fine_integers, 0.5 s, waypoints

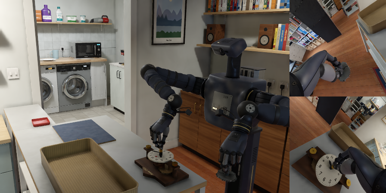R 515 -3 127, 0 0 -100, 99 17 0, 0, tips 16 44 124, 24 52 125, 6 50 125, -10 40 63, -22 40 57. L 498 361 182, 0 0 -100, -97 -26 0, 5, tips 15 -34 124, 23 -51 125, 7 -58 125, -10 -42 56, -22 -42 51. Base. Camera 1220 914 666, -54 -81 -25, -83 55 1
51518,-253,12748,-20200,-24042,22,0,1560,4390,12431,2358,5245,12519,640,5020,12502,-1036,4044,6295,-2166,3978,5699,49769,36132,18246,-24916,19095,-2,505,1459,-3440,12389,2330,-5130,12507,663,-5759,12530,-986,-4246,5609,-2212,-4224,5113,0,0,0

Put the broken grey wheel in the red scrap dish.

51561,-212,13190,-20225,-24093,16,0,1650,5475,12012,2260,4666,12342,598,4528,12258,-953,4055,6217,-2097,4000,5609,49705,36166,18239,-24915,19092,-8,0,1401,-4243,12130,2378,-5077,12552,641,-5223,12338,-999,-4179,5625,-2147,-4131,5189,-14,0,-13
